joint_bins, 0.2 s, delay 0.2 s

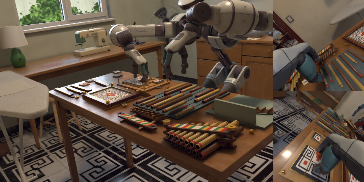R joints 133 35 -91 104 107 -66 -31, 686 20 843, 3 -16 -99, -11 98 -16, 55, tips 21 20 153, 30 96 155, 6 96 154. L joints 149 71 -97 93 83 -67 24, 816 507 977, 0 0 -100, -100 -1 0, 58, tips 22 -19 153, 30 -97 155, 6 -97 155. Torso joints 237. Base. Camera 1543 1336 1265, -50 -81 -31, -82 56 -10

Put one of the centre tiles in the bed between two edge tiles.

128 125 128 127 127 128 130 117 128 128 128 128 128 128 128 128 128 128 128 128 128 128 128 128 124 128 128 128 128 128 128 128 128 128 128 128 128 128
